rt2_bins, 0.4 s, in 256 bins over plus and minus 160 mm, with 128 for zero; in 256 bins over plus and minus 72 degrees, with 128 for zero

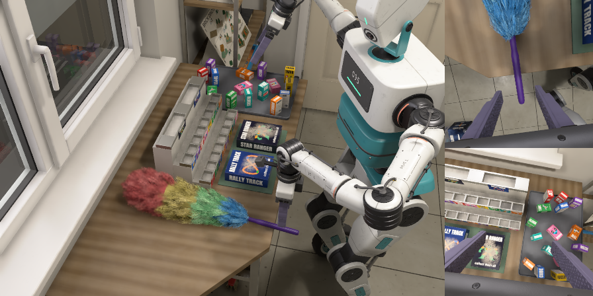R 347 -348 329, 36 -18 -91, -43 -90 1, 128. L 402 189 77, 0 0 -100, -44 -90 0, 64. Base. Camera 784 1121 1255, -15 -72 -67, -98 21 -1

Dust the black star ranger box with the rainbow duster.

0 128 128 128 128 128 128 0 127 127 108 128 128 127 128 128 128 128
